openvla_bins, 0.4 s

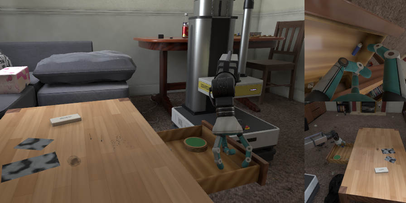R 251 198 713, 4 99 -13, 9 -14 -99, 60, tips 0 28 102, 37 21 147, -39 22 147. Camera 451, -1 -95 -30

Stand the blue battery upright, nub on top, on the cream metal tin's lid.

128 145 133 128 128 128 109 128 128 128 128 128 128 128 128 128
